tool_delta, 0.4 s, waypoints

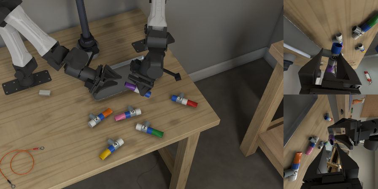R -48 1190 1009, 90 42 -15, 43 -90 9, 34. L 57 1236 999, -44 90 -9, -8 -14 -99, 45. Camera 2139, 3 78 62, 100 -4 0

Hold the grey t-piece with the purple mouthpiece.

R497502516500500500500 L500501499500500500495
